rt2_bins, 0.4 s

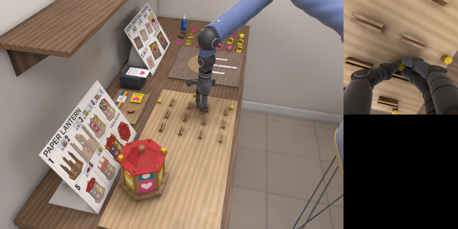R 685 -399 832, 1 -5 -100, 30 -95 5, 5, tips 0 -16 176, 15 12 178, -15 12 178. Base. Camera 550 764 1742, 18 -75 -64, -97 -25 1

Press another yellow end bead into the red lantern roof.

0 137 148 155 128 128 118 255 128 128 128 128 127 128 128 128 128 128 128 128
